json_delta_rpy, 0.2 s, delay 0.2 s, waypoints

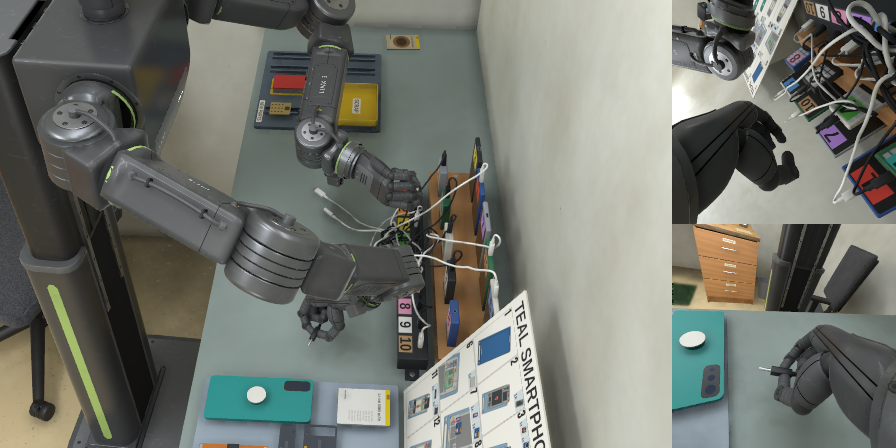R 376 -201 48, -23 -34 -91, -83 56 -1, 0, tips 11 31 90, 16 45 91, 6 38 53, -9 36 47, -19 35 43. L 536 12 197, 96 23 -14, -23 97 0, 6, tips 14 -26 90, 15 -53 92, 5 -37 62, -9 -34 55, -18 -32 50. Base. Camera 492 -990 1109, -7 70 -71, 99 11 0

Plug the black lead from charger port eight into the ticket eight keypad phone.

{"right": {"position": {"x": 15.1, "y": 4.0, "z": 34.2}, "rotation": {"roll": 6.9, "pitch": -10.4, "yaw": -6.1}, "thumb": {"thumb_x": 5.0, "thumb_y": 9.9, "thumb_z": -3.9}, "index": {"index_x": 2.0, "index_y": -10.0, "index_z": -4.8}, "middle": {"middle_x": 0.0, "middle_y": -0.3, "middle_z": -0.4}, "ring": {"ring_x": -0.1, "ring_y": 0.1, "ring_z": -0.2}, "little": {"little_x": 0.6, "little_y": -0.2, "little_z": -0.4}}, "left": {"position": {"x": 23.2, "y": -48.5, "z": 4.0}, "rotation": {"roll": -0.1, "pitch": 0.1, "yaw": -0.1}, "thumb": {"thumb_x": 0.0, "thumb_y": 1.3, "thumb_z": 0.2}, "index": {"index_x": -0.1, "index_y": -0.4, "index_z": -0.7}, "middle": {"middle_x": -0.3, "middle_y": -0.1, "middle_z": -0.1}, "ring": {"ring_x": -0.1, "ring_y": -0.4, "ring_z": -0.7}, "little": {"little_x": 0.5, "little_y": -0.1, "little_z": -0.6}}, "base": {"forward": 0.2, "left": 0.7, "turn_left": 0.0}}
